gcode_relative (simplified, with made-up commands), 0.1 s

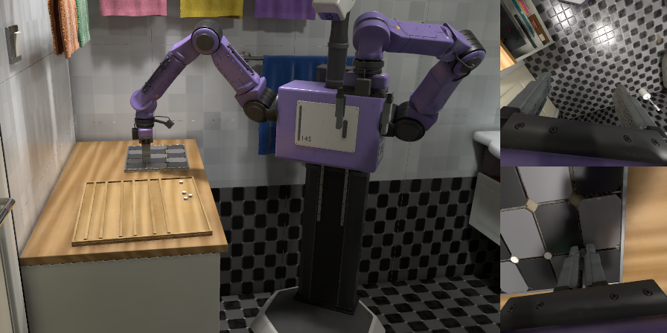R 200 -631 30, -1 0 -100, 81 59 0, 11. L 485 172 318, 0 0 -100, 0 100 0, 94. Base. Camera 1621 366 597, -87 -36 -33, -39 92 3

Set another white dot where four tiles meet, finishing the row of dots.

T1 G91 G1 X0.0 Y0.0 Z0.0 A0.0 B0.0 C0.0 S21.9
